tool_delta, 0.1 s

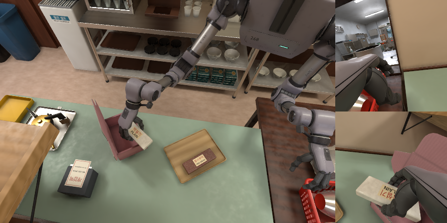R -149 753 382, 23 96 -15, -70 6 -71, 52, tips 14 11 124, 23 78 125, 5 78 125, -14 79 122, -36 86 110. L 489 688 168, -36 87 -34, -20 28 94, 56, tips 15 -12 124, 24 -82 126, 5 -83 125, -14 -83 122, -36 -83 109. Base. Camera 885, 0 83 56, 100 0 0

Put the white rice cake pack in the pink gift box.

R439515494482503526485t502527495i499486497m500491498r501495500l500501500 L500500500500500500499t500500500i500500500m500500500r500500500l500499500 B500500500
